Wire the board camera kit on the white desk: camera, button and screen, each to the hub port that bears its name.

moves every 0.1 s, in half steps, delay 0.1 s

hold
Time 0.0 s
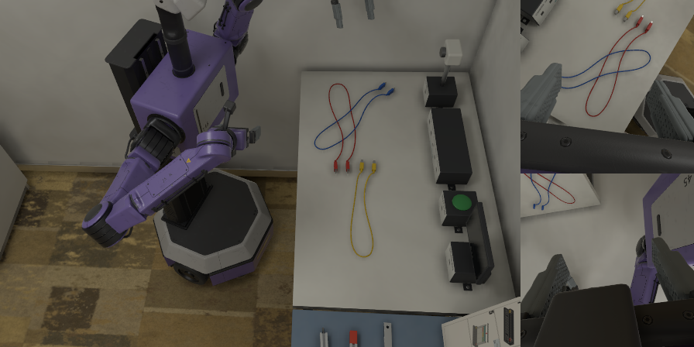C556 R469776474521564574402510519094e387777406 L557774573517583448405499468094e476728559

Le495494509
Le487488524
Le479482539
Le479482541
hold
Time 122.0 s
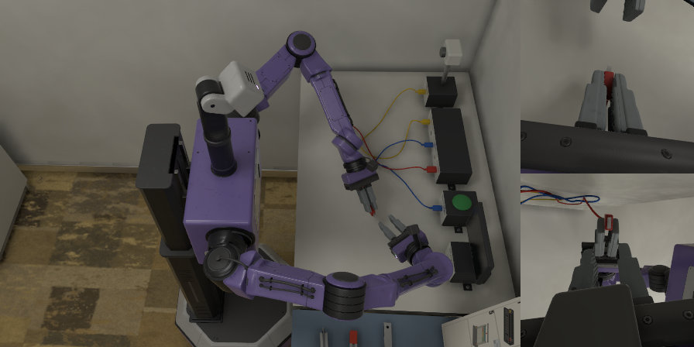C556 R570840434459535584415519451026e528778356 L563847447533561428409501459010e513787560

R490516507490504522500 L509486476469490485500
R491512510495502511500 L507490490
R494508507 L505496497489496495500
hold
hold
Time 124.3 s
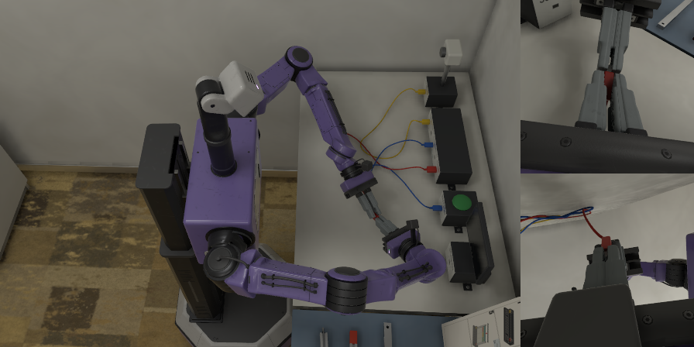C556 R566845439457534584411500454003e529779359 L565845442542541419411500454010e511802562

hold
hold
R500500500510492480500 L500500500498500499500
R500500500528478446500 L500500500497500497500
R500500500546464413500 L500500500495500496500
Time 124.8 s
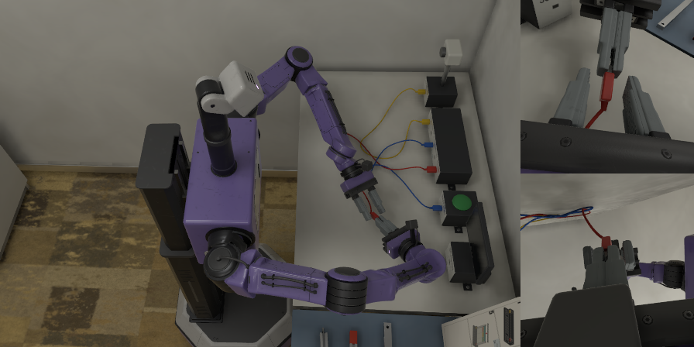C556 R566845439457534583412506452003e529779359 L565845442542541419411500454038e511802562

R500498500556456393500 L500502500493500496500
R500498500560454386500 L502500501491500495500
R500500500562452385500 L502502501491500495500
R500500500562452385500 L502502501491500495500
R501500498563452383500 L500502500493500496500
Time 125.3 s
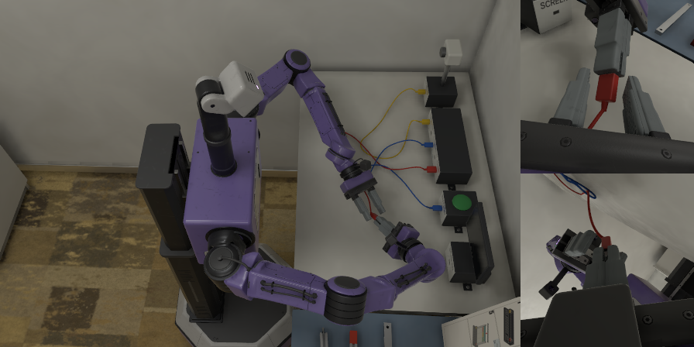C556 R566845439457535583460576448003e528783355 L565845442543535417411500454038e509806562

R501500498553460403500 L500502500493500496500
R500500500533474437500
hold
R500498500505496489500
hold
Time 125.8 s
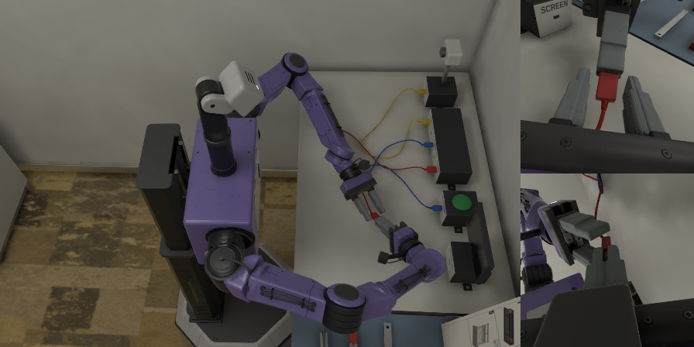C556 R566845439457535583515594469003e528787352 L565845442544531416411500454038e507810563

hold
hold
hold
hold
L498500499499502502495
L498498499499506502488
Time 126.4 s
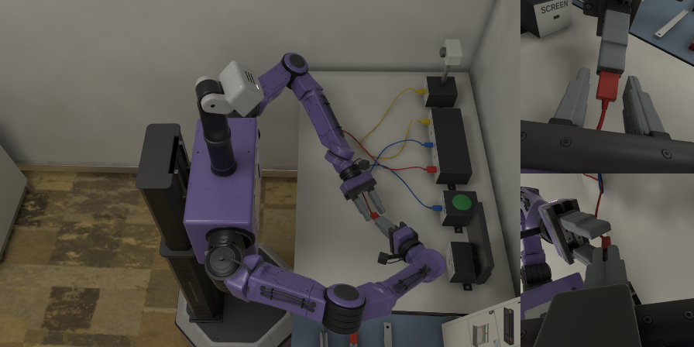C556 R566845439457535583516594469003e527787352 L565845442544531416411500454033e507810563

hold
hold
hold
hold
hold
L500500500500500500474
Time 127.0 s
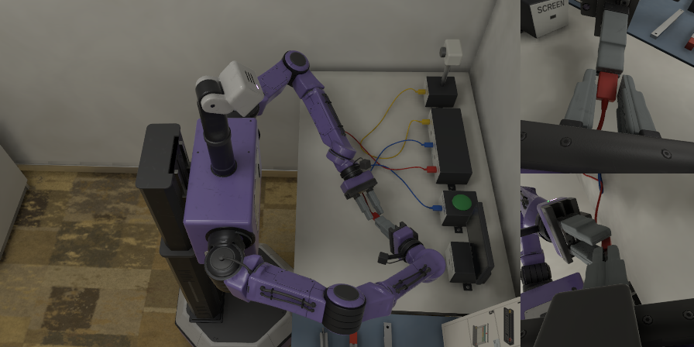C556 R566845439457535583515594469003e527787352 L565845442541531414410499456026e508808563

hold
R500500500
hold
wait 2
R500500500500500500523
hold
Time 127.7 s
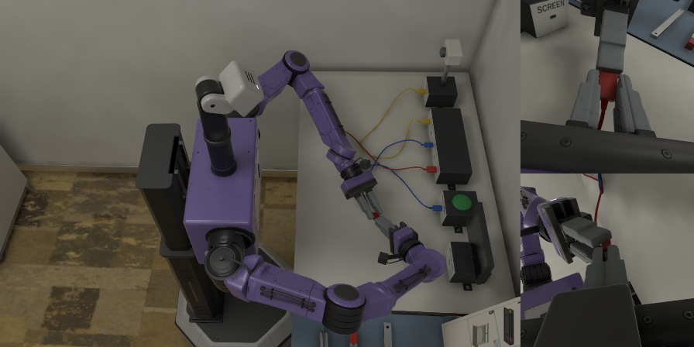C556 R566845439457535584515594469003e527787352 L565845442541531414410499456020e508808563

hold
hold
R500496492496502505500
R504490478491508518500
R505482462482514534500 L503498497504492501500
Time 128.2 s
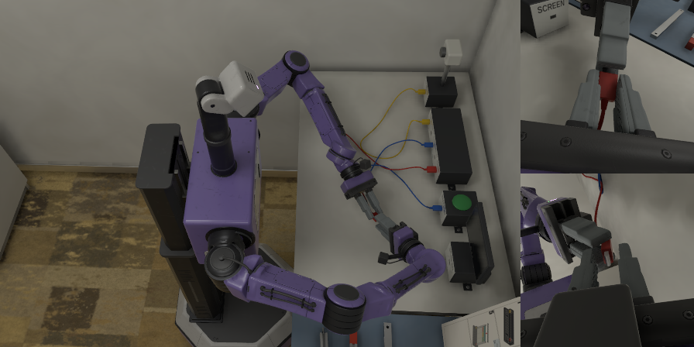C556 R566845438457535583514594468026e527787351 L565845442541531414410499456020e508808563

R501476444476518547500 L512494489508480502500
R492470433472522554500 L528494475513462506500
R480466424469524558500 L545498459516446511500
R469462418468524560500 L564504443515436513500
R461460412468524562500 L579508429515430515500
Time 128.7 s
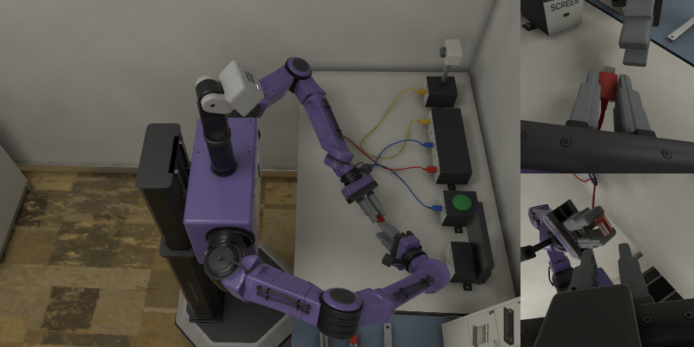C556 R566840428457535584482587455026e524782346 L568845438553538424418500443020e511814558

R451458409470524562500 L590516418514426516500
R443458407470524562500 L597522409513426518500
R436456405468524560500 L599528408513426520500
R432456404468522560500 L600532412511426520500
R431454405468522560500 L594532425509432519500
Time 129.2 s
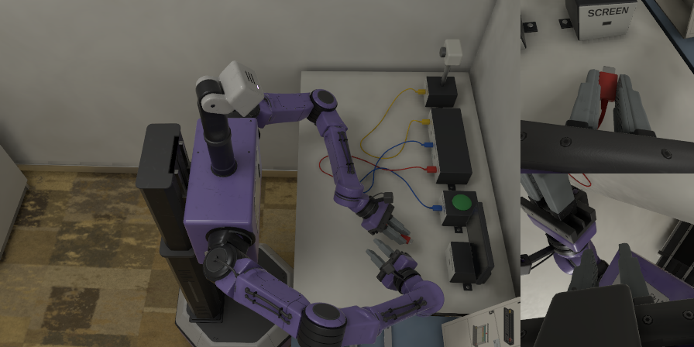C556 R555831408458535584438556445026e509770332 L588850421577553464458500409020e533820519

R433454406470522562500 L585528441505440518500
R438458412471522558500 L572524458502454513500e500492363
R446462420473520552500 L562520472502472509500
R456468435477516545500 L546516484
R469476449482512534500 L529510494
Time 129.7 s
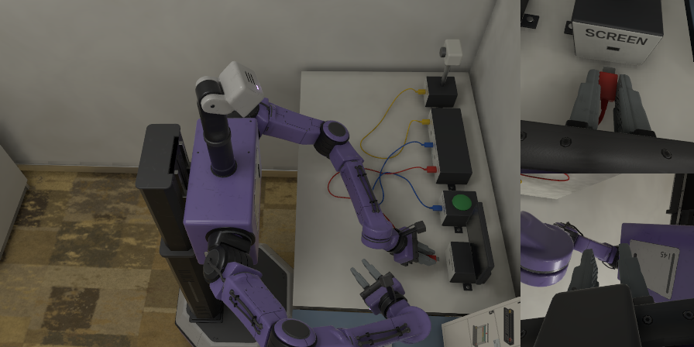C556 R543823392458535584416519450026e496764324 L603855410578562493490500400020e534818494

R478484467488508526500
hold
hold
hold
hold
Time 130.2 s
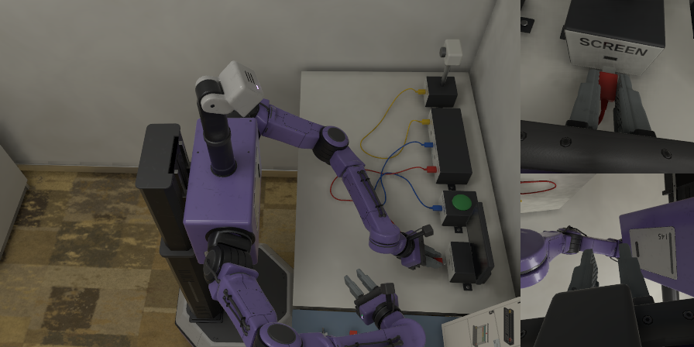C556 R539820385457534584411501454026e490762322 L607856409578562494492501400020e533819491

hold
L506498500
L513498499498498499500
L517498499
L515498498
L513500498
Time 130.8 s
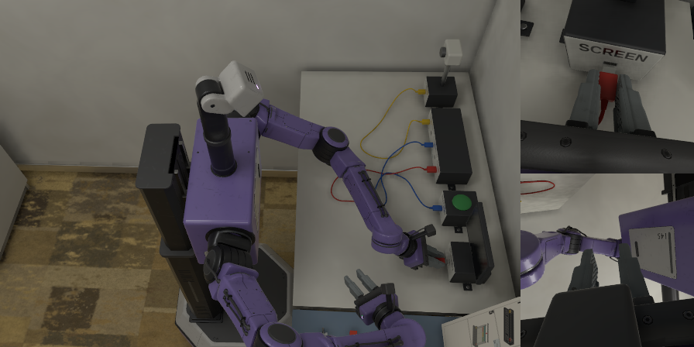C556 R539820385457534584411500454026e490762322 L609856409578562494493500400020e533818490

L513498498
L513500499
L516500501
L519500499
R502500499 L523500498
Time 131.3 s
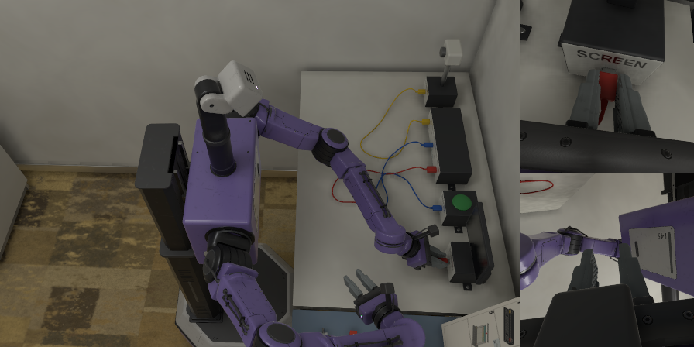C556 R539820385457534584411500454026e490762322 L610856409578563494493500400020e533818488

L525500499
L527500499
hold
hold
hold
